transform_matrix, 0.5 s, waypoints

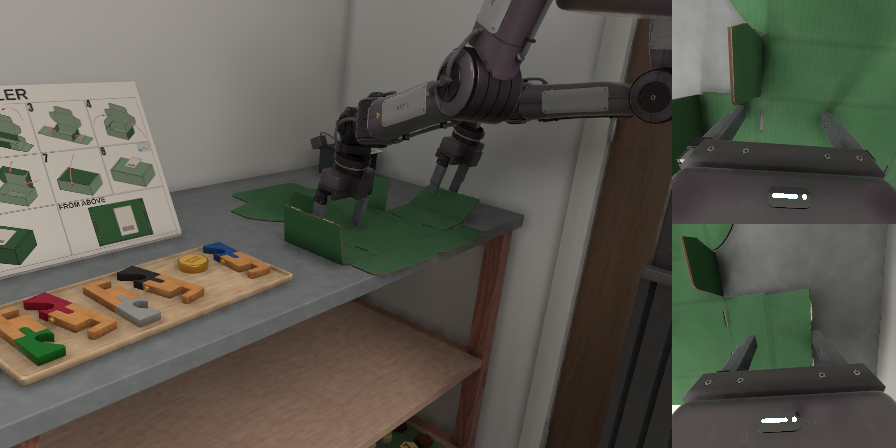R 449 -237 58, 26 6 -96, -3 -100 -7, 80. L 508 61 16, 18 -1 -98, -3 -100 0, 110. Base. Camera -249 976 422, 60 -73 -32, -75 -66 8
right matrix: 0.966 -0.031 0.258 0.449 -0.048 -0.997 0.058 -0.237 0.256 -0.069 -0.964 0.058; gripper: 0.080
left matrix: 0.983 -0.032 0.178 0.508 -0.032 -0.999 -0.006 0.061 0.179 0.000 -0.984 0.016; gripper: 0.110
base: 0.000 0.000 0.000

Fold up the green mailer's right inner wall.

right matrix: 0.965 -0.024 0.260 0.451 -0.042 -0.997 0.065 -0.212 0.258 -0.074 -0.963 0.084
left matrix: 0.983 -0.030 0.179 0.507 -0.030 -1.000 -0.002 0.061 0.179 -0.004 -0.984 0.005
